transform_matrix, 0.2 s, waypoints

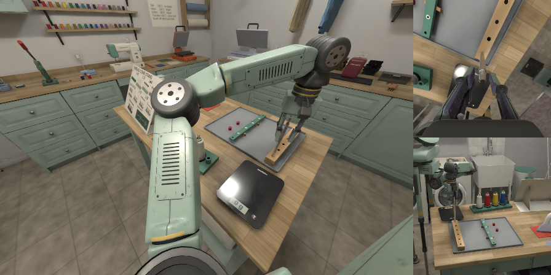R 464 -434 1054, 0 0 -100, -71 -71 0, 30. Base. Head -24 40. Camera 233 -34 1356, 70 -31 -64, -40 -91 0
matrix: 0.707 -0.707 -0.001 0.464 -0.707 -0.707 0.001 -0.434 -0.002 0.000 -1.000 1.054; gripper: 0.030
base: 0.000 0.000 0.000
head: -0.416 0.697

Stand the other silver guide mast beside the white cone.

matrix: 0.707 -0.707 -0.002 0.483 -0.707 -0.707 0.001 -0.452 -0.002 0.000 -1.000 1.040
head: -0.414 0.696
